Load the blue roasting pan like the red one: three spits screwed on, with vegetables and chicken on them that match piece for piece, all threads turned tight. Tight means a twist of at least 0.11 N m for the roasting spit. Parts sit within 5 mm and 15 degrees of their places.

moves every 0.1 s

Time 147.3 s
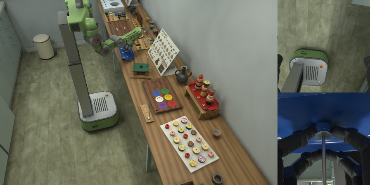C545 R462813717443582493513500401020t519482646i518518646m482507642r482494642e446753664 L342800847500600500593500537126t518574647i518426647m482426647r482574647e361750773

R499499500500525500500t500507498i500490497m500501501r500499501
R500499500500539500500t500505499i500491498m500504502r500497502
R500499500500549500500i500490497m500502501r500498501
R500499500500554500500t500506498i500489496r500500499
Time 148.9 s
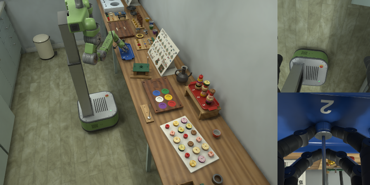C545 R467813718555582514476499597018t519483647i518517647m482506643r482494643e410770636 L341800847500600500593500537126t518574647i518426647m482426647r482574647e361750773

R501499497499555500500
R501498497499544500500
R500498497499532500500t500509496i500487495m500496498r500504498
R500498497499518501500t500504499i500496499m500499500r500501500
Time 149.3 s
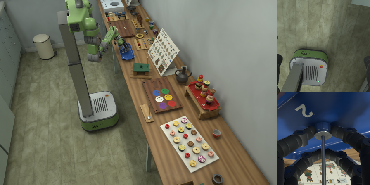C545 R467813717553582477541499591019t519482647i518517646m482506643r482494643e415761656 L342801847500600500593500537126t518574647i518426647m482426647r482574647e361750773

Rt500500499i500501500m500501500r500499500e503500508
Rt500499500i500502500m500501500r500499500
R500499497500500500500t500499500i500502500m500502500r500498500
Rt500498500i500502500m500502500r500497500
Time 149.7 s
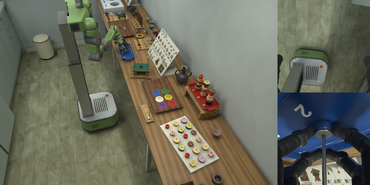C545 R467812716551582474546500589023t519481647i518520647m482508643r482492643e415761658 L342800847500600500593500537126t518574647i518426647m482426647r482574647e361750773

Rt500495500i500505500m500508501r500492501
Rt500496500i500505499m500511502r500488502
Ri500502500m500511503r500489503
Rm500508502r500492502
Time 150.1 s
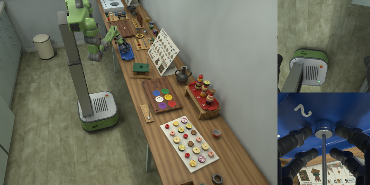C545 R467813716551582474546500589032t519476647i518524647m482518645r482482645e415761658 L342800847500600500593500537126t518574647i518426647m482426647r482574647e361750773

R500499499500498500500m500505501
R500500500500488500500r500497501
R499500500500476500500
R499500499500462500500
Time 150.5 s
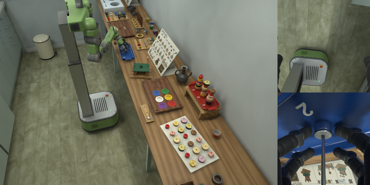C545 R467813717555582483529500596032t519476647i518524647m482523646r482477647e414764652 L342801847500600500593500537126t518574647i518426647m482426647r482574647e361750773

R500499500501451500500
R500499500501445500500
R499499501500444499500
R499499502500445499500
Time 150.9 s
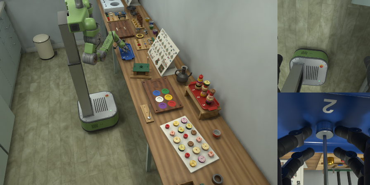C545 R467813719550582527454499589032t519476647i518524647m482523646r482477647e409771630 L341800846500600500593500537126t518574647i518426647m482426647r482574647e361750773

R499500502500446499500
R498500501500446500500
R498500500500444500500
R498499500500444500500
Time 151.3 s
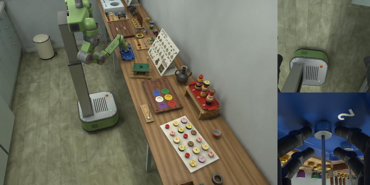C545 R465813720521583552407499538032t519476647i518524647m482523646r482477647e410773625 L341800847500600500593500537126t518574647i518426647m482426647r482574647e361750773

R498499500500443500500
R498500499500443500500
R498500498501444500500
R498499498500444500500
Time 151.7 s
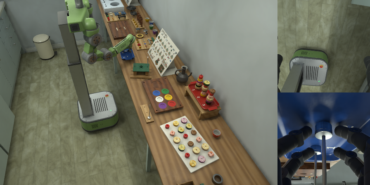C545 R463813720470582549415500448032t519476647i518523647m482523646r482477647e425769637 L342800847500600500593500537126t518574647i518426647m482426647r482574647e361750773

R498499497500444500500
R498499497500444500500
R498498497500445500500
R499498497500455499500
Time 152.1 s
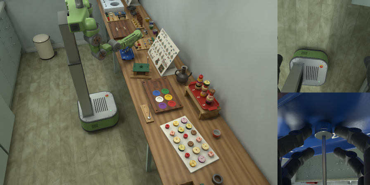C545 R461813718443582510482500402031t519476647i518523647m482523646r482477647e443757657 L342800847500600500593500537126t518574647i518426647m482426647r482574647e361750773

R500498498500467499500t500503500i500497500m500499501r500503500
R499498498500482499500t500508500i500494500m500493501r500506500
R499498498m500490500
Rt500506500i500494500m500494500r500506500
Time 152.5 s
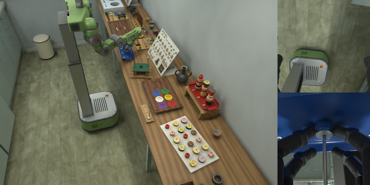C545 R461813717443582492514500401022t519482647i518520647m482518647r482481647e446752665 L342801847500600500593500537126t518574647i518426647m482426647r482574647e361750773

Rt500500499i500499500m500495500r500506500
Rt500505498i500494498m500495498r500505498
Rt500510496i500488495m500489495r500510495
Rt500514495i500482492m500485493r500514493
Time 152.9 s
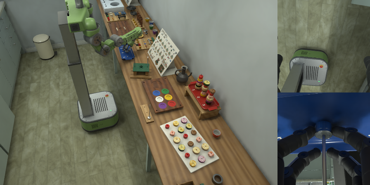C545 R461813717443582492513500401020t519483647i518518647m482510645r482489645e446752664 L342800847500600500593500537126t518574647i518426647m482426647r482574647e361750773

Rm500489495r500511495
Rt500513495i500482493
hold
hold
R500498499500511500500
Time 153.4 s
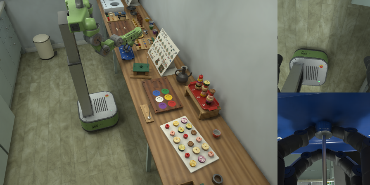C545 R461813717443582493511500401018t519484647i518518647m482505643r482493643e446752664 L342800847500600500593500537126t518574647i518426647m482426647r482574647e361750773

R500499500500525500500
R500499500500539500500e484525467 Le500499501
R500499500500549500500
R500499500500554500500
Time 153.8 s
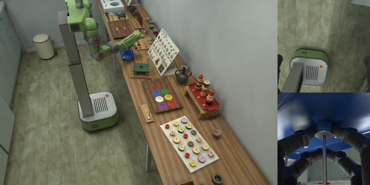C545 R462813719450582527452500412018t519484647i518518647m482505643r482493643e439762651 L342800847500600500593500537126t518574647i518426647m482426647r482574647e361750773

R500499500500555500500
R501499500500555500500
R501499500500555500500
R501499499500555500500
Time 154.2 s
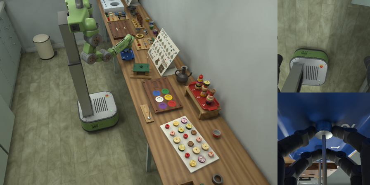C545 R464813720486583555403500476018t519483647i518517647m482505643r482493643e421771634 L342800847500600500593500537126t518574647i518426647m482426647r482574647e361750773

R501499499501555500500
R501499498501555500500
R501499498500555500500
R501499498500555500500
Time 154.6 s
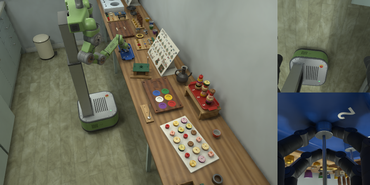C545 R466813720530583548416499555018t519484647i518518647m482505643r482493643e409773624 L342800847500600500593500537126t518574647i518426647m482426647r482574647e361750773

R501499498500555499500
R500499497500556499500
R500499497500555500500
R500499497500555500500
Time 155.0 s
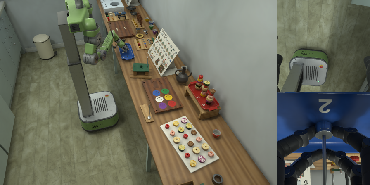C545 R467813718556582510483500599018t519484647i518518647m482505643r482493643e410770635 L342800847500600500593500537126t518574647i518426647m482426647r482574647e361750773

R499498497500554500500
R499498497500544500500
R499498498500531500500t500510496i500487495m500495498r500505498
R500498498501517500500t500503499i500495499m500498500r500502500
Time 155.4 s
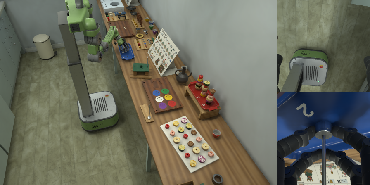C545 R467813716553582477540501592019t519483647i518517647m482505643r482493643e414762655 L342801847500600500593500537126t518574647i518426647m482426647r482574647e361750773

R500498498t500499500i500501500m500501500r500499500
Rm500501500r500499500
Rt500499500i500502500m500502500r500498500
Rt500498500i500502500m500502500r500498500
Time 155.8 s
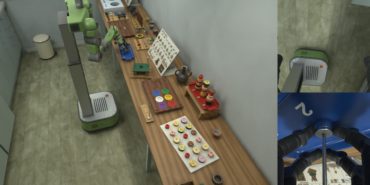C545 R467812716552582476542500591023t519481647i518520647m482507643r482491643e415761656 L342800847500600500593500537126t518574647i518426647m482426647r482574647e361750773

Rt500495500i500505500m500508501r500492501
Rt500495499i500505499m500512502r500489502
Rt500497499i500502499m500512502r500490502
Rm500509502r500493502
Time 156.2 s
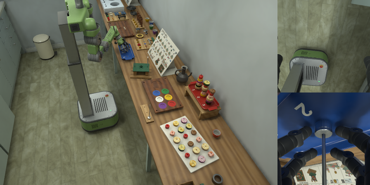C545 R467812716552582476542500591033t519476646i518524647m482518645r482482645e415761656 L342800847500600500593500537126t518574647i518426647m482426647r482574647e361750773

R499499499500498500500i500499500r500495501
R499499499500489500500m500503501r500497501
R500500500500477500500
R500501500500462500500
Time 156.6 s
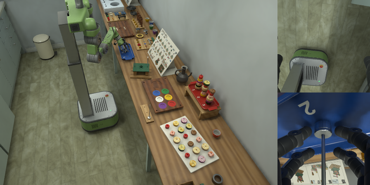C545 R467813717555582485525500597032t519476646i518524646m482523646r482477646e413764651 L342801847500600500593500537126t518574647i518426647m482426647r482574647e361750773

R499500500500451500500
R499499500500446500500
R500499500500445500500
R499499501501445499500
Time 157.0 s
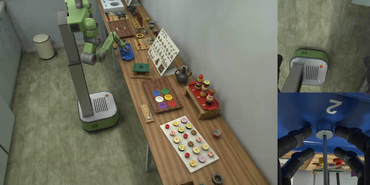C545 R467813719546583533442500582032t519476646i518523646m482523647r482477646e409770630 L341800846500600500593500537126t518574647i518426647m482426647r482574647e361750773

R498500502501445499500
R498500501500444499500
R498500501500444500500
R498499500500444500500
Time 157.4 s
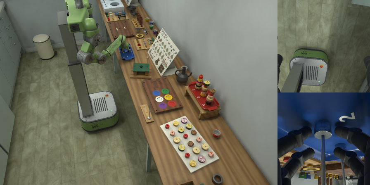C545 R465813720507582556401499514032t519476646i518523646m482523647r482477646e410772625 L341800847500600500593500537126t518574647i518426647m482426647r482574647e361750773

R498499499500444500500
R498499499500444500500
R498499499500444500500
R498499498500445500500
